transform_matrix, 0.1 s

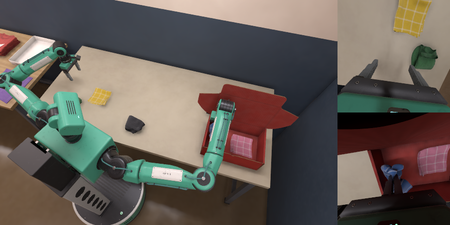R 570 -546 954, 0 1 -100, 27 -96 -1, 4. L 419 451 960, 1 -9 -100, -97 -26 1, 90. Base. Camera -82 -613 2019, 46 28 -84, 53 -85 1
right matrix: 0.964 0.266 -0.001 0.570 0.266 -0.964 0.007 -0.546 0.001 -0.007 -1.000 0.954; gripper: 0.004
left matrix: 0.262 -0.965 0.014 0.419 -0.961 -0.262 -0.086 0.451 0.087 0.010 -0.996 0.960; gripper: 0.090
base: 0.000 0.000 0.000

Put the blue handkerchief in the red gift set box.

right matrix: 0.964 0.266 0.001 0.569 0.266 -0.964 0.009 -0.543 0.003 -0.008 -1.000 0.931; gripper: 0.000
left matrix: 0.262 -0.965 0.014 0.419 -0.961 -0.262 -0.088 0.451 0.088 0.010 -0.996 0.960
